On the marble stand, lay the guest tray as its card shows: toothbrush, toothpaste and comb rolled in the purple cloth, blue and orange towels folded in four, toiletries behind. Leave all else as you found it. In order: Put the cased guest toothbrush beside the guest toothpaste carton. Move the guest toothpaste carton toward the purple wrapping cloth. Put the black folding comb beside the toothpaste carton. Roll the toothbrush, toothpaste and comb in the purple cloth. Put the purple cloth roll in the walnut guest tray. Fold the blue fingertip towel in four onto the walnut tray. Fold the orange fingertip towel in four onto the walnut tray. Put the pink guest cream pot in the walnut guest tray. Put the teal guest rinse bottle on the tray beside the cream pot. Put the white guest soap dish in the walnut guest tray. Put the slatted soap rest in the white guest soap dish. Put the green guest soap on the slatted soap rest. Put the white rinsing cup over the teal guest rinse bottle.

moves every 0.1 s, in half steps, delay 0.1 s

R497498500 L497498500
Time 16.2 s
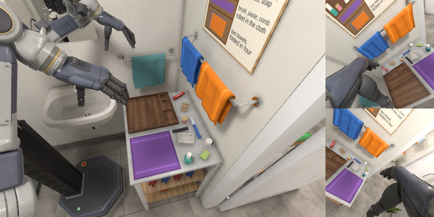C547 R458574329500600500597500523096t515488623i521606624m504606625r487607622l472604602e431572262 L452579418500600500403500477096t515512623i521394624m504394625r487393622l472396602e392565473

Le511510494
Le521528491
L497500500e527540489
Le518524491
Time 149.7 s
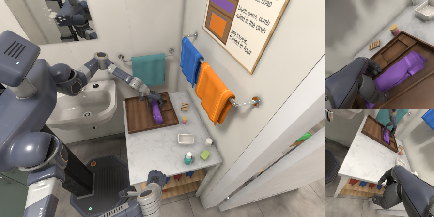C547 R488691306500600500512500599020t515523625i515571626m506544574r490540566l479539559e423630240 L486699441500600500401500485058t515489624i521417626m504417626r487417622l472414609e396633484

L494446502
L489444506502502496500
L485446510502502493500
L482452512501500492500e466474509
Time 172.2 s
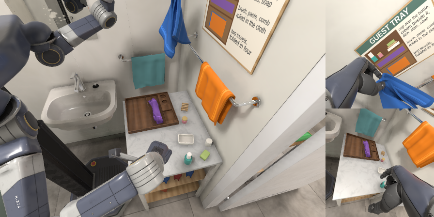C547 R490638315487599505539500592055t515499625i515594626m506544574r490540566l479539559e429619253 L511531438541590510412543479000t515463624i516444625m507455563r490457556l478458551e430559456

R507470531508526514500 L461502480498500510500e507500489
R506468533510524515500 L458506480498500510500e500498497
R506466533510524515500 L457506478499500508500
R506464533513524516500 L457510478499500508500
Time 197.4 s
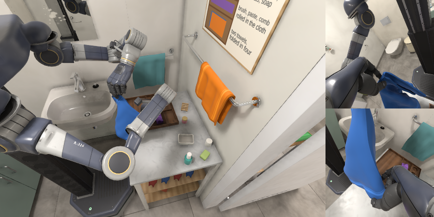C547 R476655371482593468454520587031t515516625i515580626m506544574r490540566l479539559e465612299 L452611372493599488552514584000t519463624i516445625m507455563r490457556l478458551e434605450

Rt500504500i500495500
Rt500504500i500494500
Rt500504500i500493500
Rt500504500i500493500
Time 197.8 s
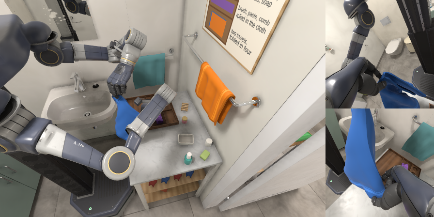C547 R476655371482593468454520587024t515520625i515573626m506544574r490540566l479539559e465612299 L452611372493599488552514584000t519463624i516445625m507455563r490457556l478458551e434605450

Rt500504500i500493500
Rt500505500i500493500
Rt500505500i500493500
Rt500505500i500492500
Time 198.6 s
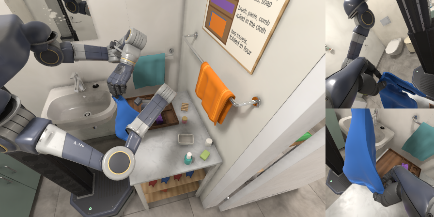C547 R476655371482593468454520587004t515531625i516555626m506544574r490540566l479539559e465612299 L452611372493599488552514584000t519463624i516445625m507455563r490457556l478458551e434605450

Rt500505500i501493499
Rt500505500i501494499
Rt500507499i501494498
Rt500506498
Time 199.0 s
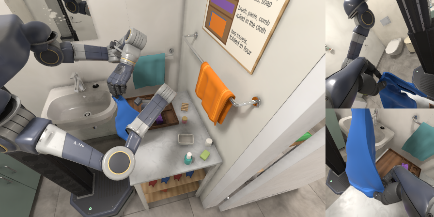C547 R476655371482593468454520587000t515533625i517553626m506544574r490540566l479539559e465612299 L452611372493599488552514584000t519463624i516445625m507455563r490457556l478458551e434605450

Rt500510497i501490497m500500498r500500498l500500498
Rm500500497r500500497
Rm500500497l501500497
Rm500500497r500500497
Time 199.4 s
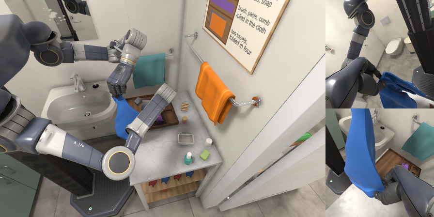C547 R476655371482593468454520587000t515533625i516552626m506544571r490540563l479539557e465612299 L452611372493599488552514584000t519463624i516445625m507455563r490457556l478458551e434605450

Rm500500497r500500497l501501498
Rm500500497l500500498
Rm500500497r500500497l500500498
Rm500500497l500500498
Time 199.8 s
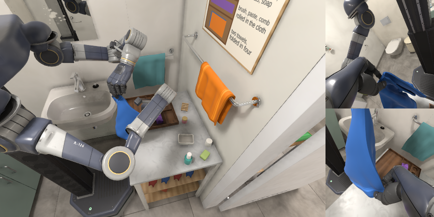C547 R476655371482593468454520587000t515533625i516552626m506544568r490540560l479539555e465612299 L452611372493599488552514584000t519463624i516445625m507455563r490457556l478458551e434605450

Rm500500497r500501498
Rl500501499
Rm500501498r500501499l500501499
Rr500501499
Rl500501499
Rr500501499
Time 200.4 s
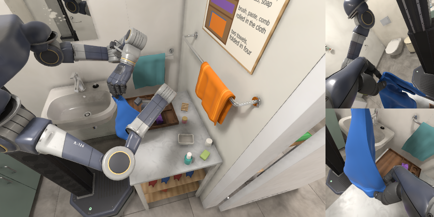C547 R476655371482593468454520587000t515533625i516552626m506545564r490542557l478541552e465612299 L452611372493599488552514584000t519463624i516445625m507455563r490457556l478458551e434605450

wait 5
R501498494502502499500t501512497i502488496 L494502492500498500500
R504498486t501514496i502486495 L492506483500494500500
R508500481503504497500m500500499r499501499l500500499 L488512476500490500500
R511500476506504498500 L486516470499486498500
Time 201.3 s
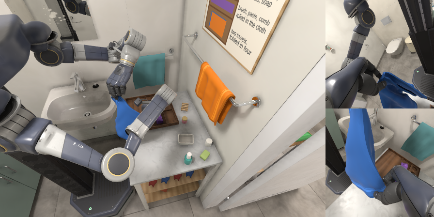C547 R477655369482593469456520587000t515533625i516552626m506545564r490542557l478541552e464612296 L451612370493599487549515586000t519463624i516445625m507455563r490457556l478458551e433607449

R513498472507504497500e493500472 L484520464499482498500
R513498472507506497500 L484524461500482500500
R516500472505506496500r500500499 L484526461500482500500
R516500472505504496500 L484528461497482500500
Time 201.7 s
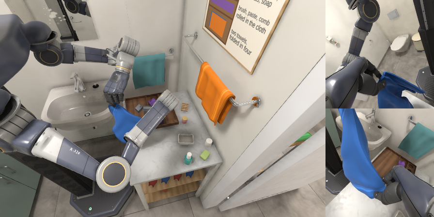C547 R481655363483595475460516590000t515533625i516552626m506545563r489543556l478541551e462613290 L448617362495599487538514592000t519463624i516445625m507455563r490457556l478458551e432611448

R514500473506504498500 L485528463497482500500
R513500474506504498500 L487530464499484498500
R513498474505506496500 L488530466499484498500e495516497
R511498476505506496500 L488532466500484500500e495516497
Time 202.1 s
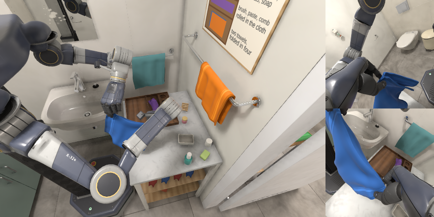C547 R484656358484597480463513592000t515533625i516552626m506545563r490543556l478541551e459615284 L446624354497599485526515595000t519463624i516444625m507455563r490457556l478458551e431615447

R511500476505504496500 L489534468498484501500e492518493
R512500477506504498500 L492534468497484500500
R512500477506504498500 L495534468499484498500
R512498477505504496500 L495536468499486498500
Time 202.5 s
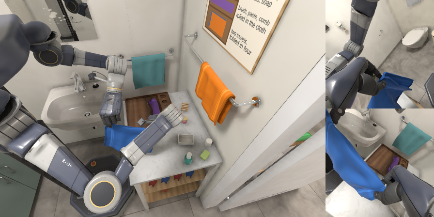C547 R488656352486598484467510594000t515534625i516552626m506545563r490543556l478541551e456616280 L445631347498599484513516598000t518463624i516444625m507455563r490457556l478458551e429619445

R512498477505504496500 L496536470500486500500
R512500477505504496500e492498483 L499536470500484500500
R511500476506504498500 L500536469499484498500
R511498476506504498500 L500536469499484498500
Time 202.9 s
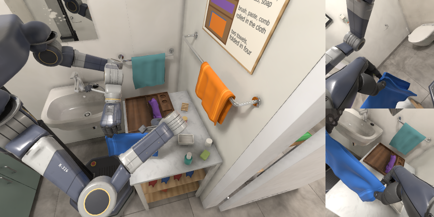C547 R491656347488599488470508595000t515534625i516552626m506545563r490543556l478541551e454616276 L445640339500599484502516599000t518463624i516444625m507455563r490457556l478458551e428624441

R512498477503504497500 L502536470497484500500
R512500477503504497500 L505536471497484500500
R512500477506506498500 L507534471499484498500
R512500477506506498500 L509534472500484500500
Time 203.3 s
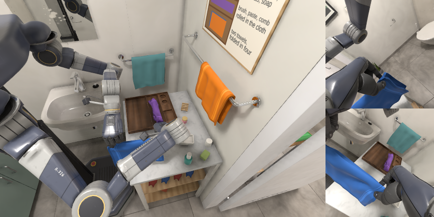C547 R494656342489599492473504596000t515534625i516552626m506545563r490543556l478541551e452617273 L447648333502599483490517598000t517463624i516444625m507455563r490457556l478458551e427628437

R511498478505504496500 L510532474500486500500e501510482
R509498480505502496500 L508528475499488498500e500508484
R506498485503502497500 L506520482499490498500
R504498489502502499500 L504514489500492500500
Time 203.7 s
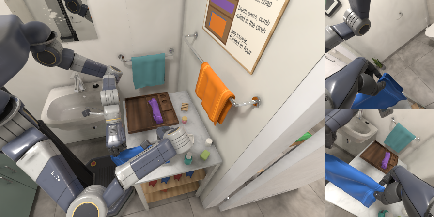C547 R497656337491600497476501597000t515534625i516552626m506545563r490543556l478541551e449618271 L449655327504599483481517597000t517463624i516444625m507455563r490457556l478458551e427630433

L502506496
L498500501499498498500
hold
hold
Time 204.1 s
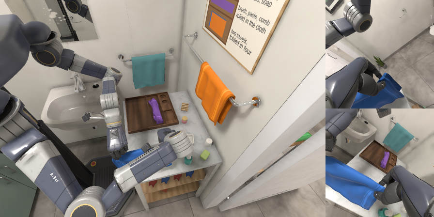C547 R498656336491600498477500597000t515534625i516552626m506545563r490543556l478541551e449618271 L450656326505598483478518596000t517463624i516444625m507455563r490457556l478458551e426631432

R498498501
L497500500
hold
hold
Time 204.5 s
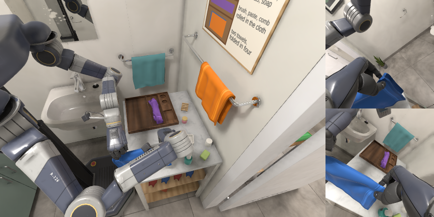C547 R498656336491600497477500597000t515534625i516552626m506545563r490543556l478541551e449618271 L450656325505598483478518596000t517463624i516444625m507455563r490457556l478458551e426631432

L497498503
hold
R497498503
R498498504 L497498503
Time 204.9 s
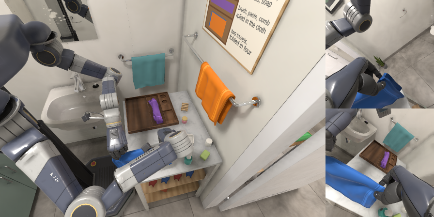C547 R498656336491600497477501597000t515534625i516552626m506545563r490543556l478541551e449618271 L450656325505598483478518596000t517463624i516444625m507455563r490457556l478458551e426631432

hold
hold
hold
hold
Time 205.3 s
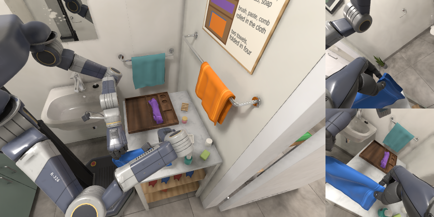C547 R498656337491600497477501597000t515534625i516552626m506545563r490543556l478541551e450618271 L450656326505598483478518596000t517463624i516444625m507455563r490457556l478458551e426631433

hold
hold
hold
hold
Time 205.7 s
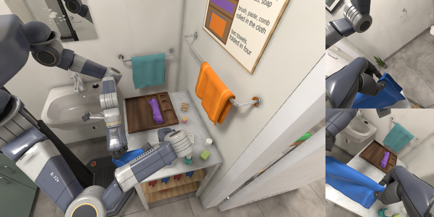C547 R498656337491600497477501597000t515534625i516552626m506545563r490543556l478541551e450618271 L450656326505598483478518596000t517463624i516444625m507455563r490457556l478458551e426631433

hold
hold
hold
hold
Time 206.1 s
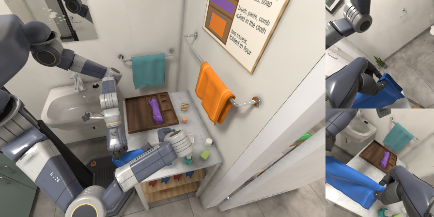C547 R498656337491600497477501597000t515534625i516552626m506545563r490543556l478541551e450618271 L450656326505598483478518596000t517463624i516444625m507455563r490457556l478458551e426631433

hold
hold
hold
hold
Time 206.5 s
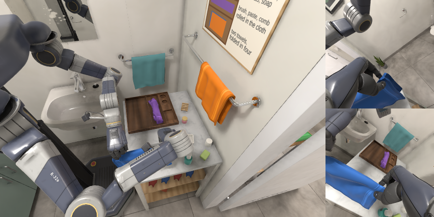C547 R498656337491600497477500597000t515534625i516552626m506545563r490543556l478541551e450618271 L450656326505598483478518596000t517463624i516444625m507455563r490457556l478458551e426631433

hold
hold
hold
hold
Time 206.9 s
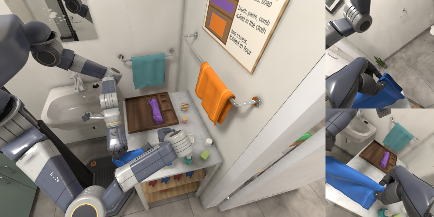C547 R498656337491600497477500597000t515534625i516552626m506545563r490543556l478541551e450618271 L450656326505598483478518596000t517463624i516444625m507455563r490457556l478458551e426631433

hold
hold
R497506503 L497502503
R497516503 L500508503
R497524503 L500514503
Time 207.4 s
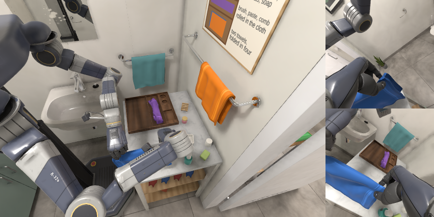C547 R498658337491600497477501597000t515534625i516552626m506545563r490543556l478541551e449619272 L450657326505598483478518596000t517463624i516444625m507455563r490457556l478458551e426631433

R497532503e497506503 L498516504
R498536504 L499520506
R498538504 L499522506
R498536507 L499522506
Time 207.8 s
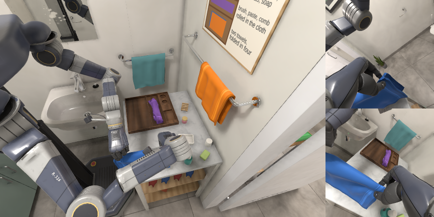C547 R498666337491600498477500597000t515534625i516552626m506545563r490543556l478541551e448621273 L450661326505598483478517596000t517463624i516444625m507455563r490457556l478458551e424633433

R496534508 L498522507
R496530514499500498500 L497522515
R495526522496500498500 L494522525497500500500
R494524531493500498500 L491522533494500499500
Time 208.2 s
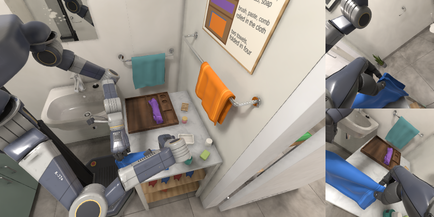C547 R498673340492600496477502597000t515534625i516552626m506545563r490543556l478541551e448624275 L450666329505598482478518596000t517463624i516444625m507455563r490457556l478458551e419636436

R492522538490502498500 L490522539494500499500
R490520536490500498500 L490520542496500498500e464512535
R491518533493500498500 L490520539497500500500
R491518530493500498500e511496517 L489520534497500500500
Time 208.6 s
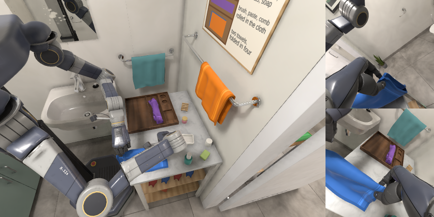C547 R496678347493599490477509597000t515534625i516552626m506545563r490543556l478541551e450625280 L449671338505598479478522595000t517463624i516444625m507455563r490457556l478458551e410639443

R490516532493500498500 L489518534497500500500
R491516530 L489520534497500500500
R491518530496500498500 L489522534497500500500
R490520529496500498500 L491522533497500500500
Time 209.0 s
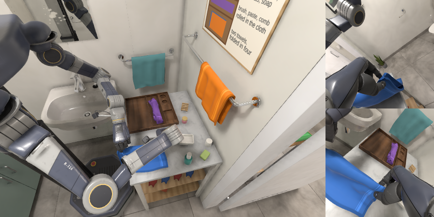C547 R495682353494599485477513597000t515533625i516552626m506545563r490543556l478541551e452625284 L447676345506597476477524594000t517462624i516444625m507455563r490457556l478458551e401641449

R490522529496500498500 L491522533497502500500
R491522528 L490526532497502500500
R493522526497500500500 L490528532497500500500
R493522526 L491526530497500500500
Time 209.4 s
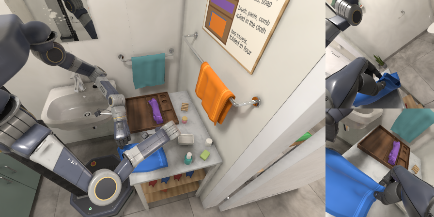C547 R494687360494598483477515596000t515533625i517552626m506545563r490543556l478541551e453626289 L445681352506596474478527594000t517462624i516444625m507455563r490457556l478458551e394641453

R492524525499500498500 L491526530497500500500
R490524526497500497500 L491528530497500500500
R490524526 L491528530496500498500
R493522526497500500500 L491528530496500498500
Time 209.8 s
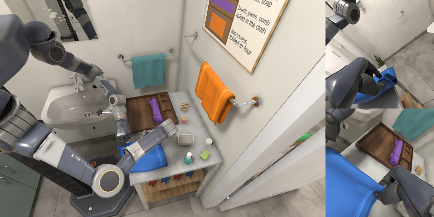C547 R492693365495598481477517596000t515533625i517552626m506545563r490543556l478541551e454628293 L444688358507595471478530593000t517462624i516444625m507455563r490457556l478458551e388640457

R493520526497500500500 L491528530497500500500
R492520525496500498500e509496524 L493528529497500500500
R493520523 L491528528497500500500
R493518523499500498500 L491528528497500500500
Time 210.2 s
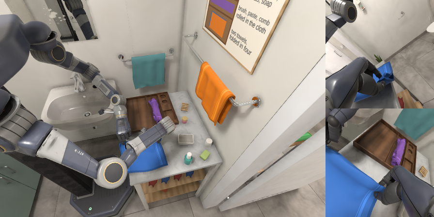C547 R491698371496598478477520595000t515533625i517552626m506545563r490543556l478541551e455627299 L442694365508595469478532592000t517462624i516444625m507455563r490457556l478458551e382640459

R492518525497500500500 L491528528496500498500
R492520525496500498500 L490528529494500499500
R493518523496500498500 L490528529
R494516521 L492526525497502500500
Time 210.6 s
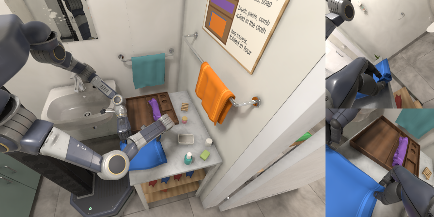C547 R489702376496597476477523595000t515533625i517552626m506545563r490543556l478541551e456628305 L441700371508594466478535591000t517462624i516444625m507455563r490457556l478458551e376641459

R494512518499500498500 L494522521496502498500
R494510515497500497500 L495518517497500500500
R495508509 L494514512
L495506507500500500500
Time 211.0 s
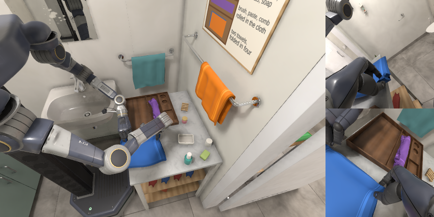C547 R489705379497597474478525594000t515533625i517552626m506545563r490543556l478541551e456628309 L440704375509593464479537590000t517462624i516444625m507455563r490457556l478458551e372642457

R498500501
hold
hold
L499500498
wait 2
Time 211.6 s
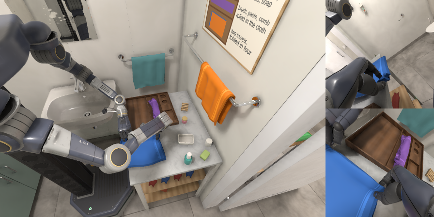C547 R489705380497597474478525594000t515533625i517552626m506545563r490543556l478541551e456628309 L440705375509593464479537590000t517462624i516444625m507455563r490457556l478458551e372642457

hold
R497498497 L497500497
R499498496 L499500496
hold
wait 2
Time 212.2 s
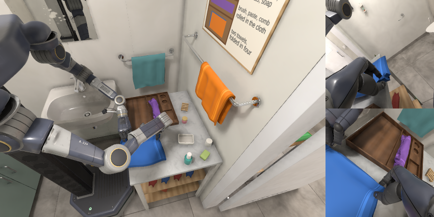C547 R489705379497597474478525594000t515533625i517552626m506545563r490543556l478541551e456628309 L440705375509593464479537590000t517462624i516444625m507455563r490457556l478458551e372642457

Rt501512496i502490496r500500501
Rt501502498i500503499m500499504r500498503l501498502
Rt501490499i499517500m500501507r500498505l501498505
Rt500486500m500499510r500498508l501498508
Rt500485500i499520499
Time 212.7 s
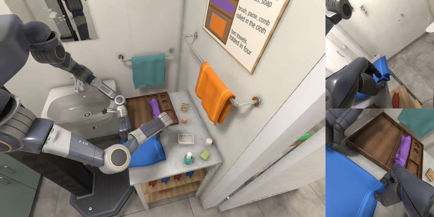C547 R489705379497597474478525594013t515527624i516564626m507545570r490540561l479539556e456628309 L440705375509593464479537590000t517462624i516444625m507455563r490457556l478458551e372642457

Rt499492500i499511499r500500504
Rt500497500i499505500r500500502
hold
hold
hold
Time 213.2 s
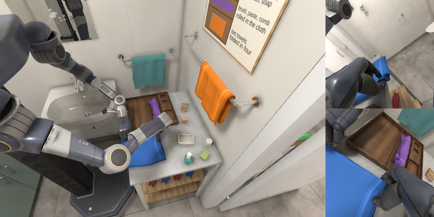C547 R489705379497597474478525594025t515519624i515575625m506544574r490540566l479539559e456628309 L440705375509593464479537590000t517462624i516444625m507455563r490457556l478458551e372642457

R497484497501500502500t500498500i500502500
R497468497504500502500
R501452494506500501500
R500444490508500501500e508488468
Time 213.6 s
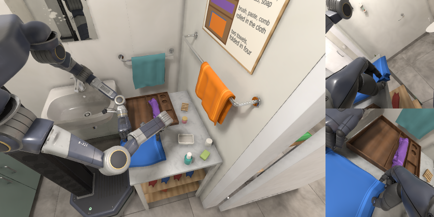C547 R489699379497597477477522595028t515517624i515576626m506544574r490540566l479539559e456627306 L440705375509593464479537590000t517462624i516444625m507455563r490457556l478458551e372642457

R497446484513502503500
R495454478514502504500
R488462463515504503500
R480466447518506501500
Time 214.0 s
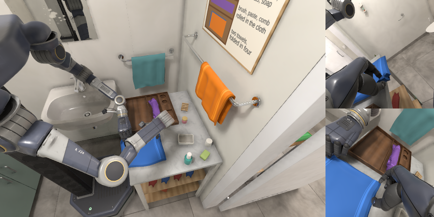C547 R488689374495599487479512597028t515517624i515576626m506544574r490540566l479539559e454628295 L440705375509593464479537590000t517462624i516444625m507455563r490457556l478458551e372642457

R472470433521508501500
R465474425521510501500e427532420
R459478420521512501500
R456482420522512502500
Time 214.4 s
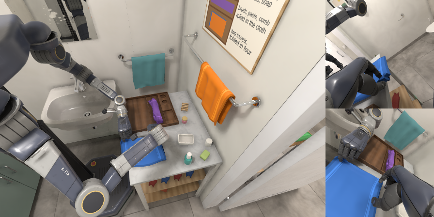C547 R481683359495600504486496599028t515517624i515576626m506544574r490540566l479539559e437636277 L440705375509593464479537590000t517462624i516444625m507455563r490457556l478458551e372642457

R454488424524512501500
R452494428524512501500
R450500432524512501500e386532489
R448504436523512500500e389526502
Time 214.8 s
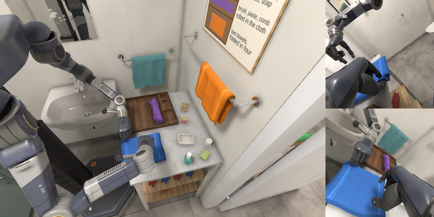C547 R471681344496597523496477597028t515517624i515576626m506544574r490540566l479539559e411644271 L440705375509593464479537590000t517462624i516444625m507455563r490457556l478458551e372642457

R445508439524510498500e393514504
R444510440524510498500e404490483
R446512449524510498500e434444425
R448514455522508498500e467404383
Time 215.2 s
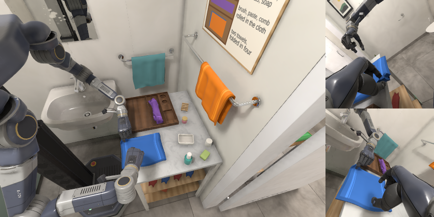C547 R461682333502591541503459591028t515517624i515576626m506544574r490540566l479539559e390641265 L440705375509593464479537590000t517462624i516444625m507455563r490457556l478458551e372642457

R452518454518510501500e491390387
R454522455521512501500e499400416
R452526459524512498500e502420445
R458530470525512496500e504456473 L498500501
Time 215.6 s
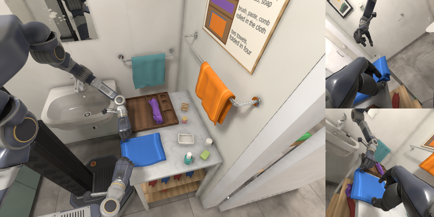C547 R450686324506583555510445583028t515517624i515576626m506544574r490540566l479539559e389620246 L440705375509593464479537590000t517462624i516444625m507455563r490457556l478458551e372642457

R467534485523512497500e505490493
R476544502520510496500e506520511
R482552512517506496500e506540523
R487548516513504497500e504540527
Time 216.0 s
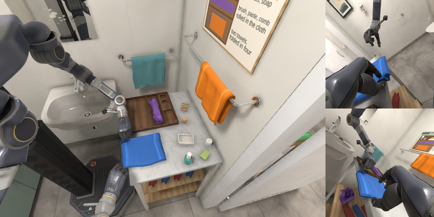C547 R445696323513574567514432572028t515517624i515576626m506544574r490540566l479539559e390623248 L440705375509593464479537590000t517462624i516444625m507455563r490457556l478458551e372642457

R490536513507504499500e502532524
R492520509e500518513
R495506504502500499500
hold
